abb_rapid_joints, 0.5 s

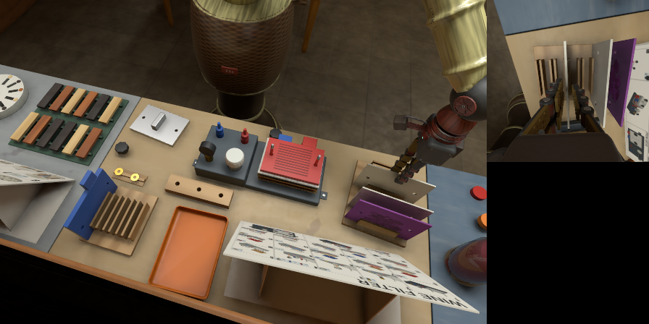R joints -46 54 2 71 1 53 -36, 557 544 139, 0 1 -100, 99 -15 0, 15. Torso joints 279. Base. Camera 983 227 785, -49 -10 -87, -23 97 2
MoveAbsJ [-45.7,53.8,2.0,70.6,0.5,52.6,-35.8], vmax, fine, tool0;
g_MoveTo 15.4;
Set_torso [279.4];
Set_base [0.0,0.0,0.0];

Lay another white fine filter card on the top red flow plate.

g_MoveTo 0.2;
